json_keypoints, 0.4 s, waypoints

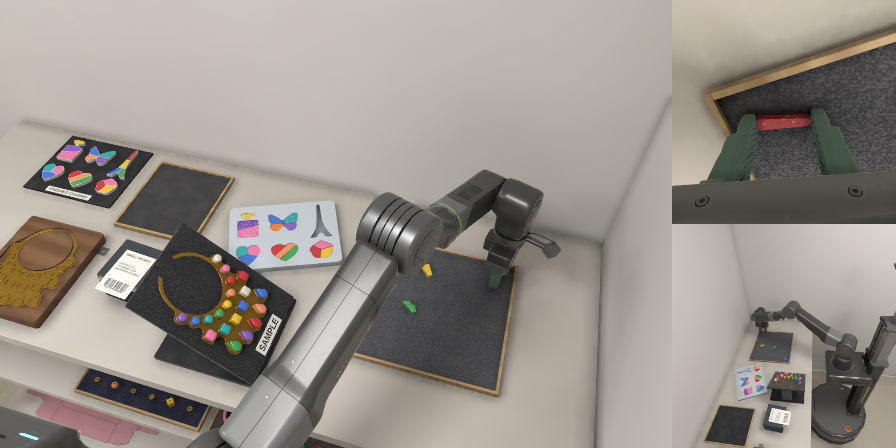R 716 -330 26, 0 0 -100, -97 25 0, 41. Base. Camera -178 -249 1084, 65 21 -73, 29 -96 -2
{"arm": {"points": [715.9, -330.5, 145.7, 746.0, -337.9, 25.8, 686.6, -322.7, 25.6]}, "base": [0.0, 0.0, 0.000]}

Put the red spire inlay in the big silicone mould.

{"arm": {"points": [719.0, -319.4, 168.5, 747.5, -323.3, 48.5, 690.8, -314.7, 48.5]}, "base": [-0.1, 0.1, 0.000]}
